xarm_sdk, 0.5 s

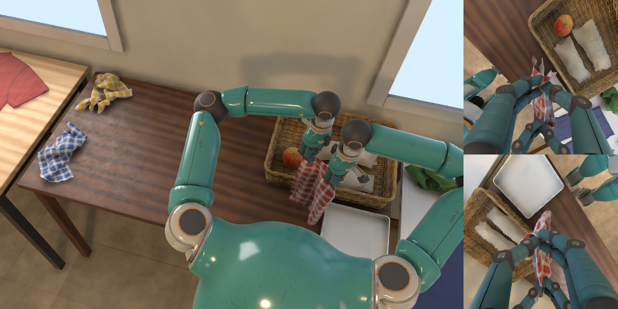R 354 -96 1070, 8 -1 -100, -79 61 -7, 0, tips 0 -8 146, 12 4 147, -12 4 147. L 416 -12 1079, 7 0 -100, 78 -62 6, 0, tips 0 10 145, 12 -4 146, -12 -4 146. Base. Camera -325 37 2050, 56 15 -81, 28 -96 2
right.set_servo_cartesian([353.8, -95.8, 1070.3, -176.2, 2.3, -127.3])
right.set_gripper_position(0)
right.move_thumb(0.0, -8.2, 145.7)
right.move_index(11.5, 4.0, 147.0)
right.move_middle(-11.5, 4.1, 147.3)
left.set_servo_cartesian([415.9, -12.1, 1078.5, 176.6, -2.4, 51.6])
left.set_gripper_position(0)
left.move_thumb(0.0, 10.1, 145.4)
left.move_index(11.5, -3.7, 146.5)
left.move_middle(-11.5, -4.2, 146.1)
base.move(0.0, 0.0, 0.0)

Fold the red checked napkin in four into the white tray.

right.set_servo_cartesian([372.9, -153.5, 1081.7, -172.6, 2.5, -113.4])
right.move_thumb(0.0, -0.3, 143.0)
right.move_index(11.5, -2.3, 144.4)
right.move_middle(-11.5, -1.4, 145.0)
left.set_servo_cartesian([414.5, -53.9, 1088.9, 172.6, -3.0, 65.7])
left.move_thumb(0.0, 3.9, 143.2)
left.move_index(11.5, 0.7, 144.5)
left.move_middle(-11.5, 0.2, 144.2)
